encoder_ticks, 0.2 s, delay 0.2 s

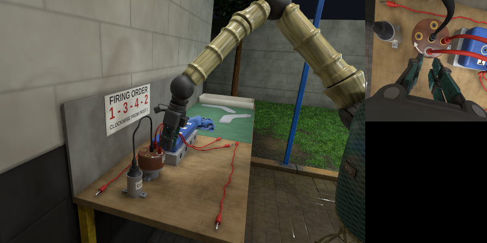R joints 141 15 23 107 -53 -40 64, 767 -155 165, 21 -6 -98, -26 -97 1, 23. Torso joints 586. Camera 597 643 520, 14 -94 -31, -99 -16 5
3650,2221,2309,3261,1446,1596,2772,23,586

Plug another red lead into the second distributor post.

3695,2274,2318,3314,1503,1571,2795,30,586
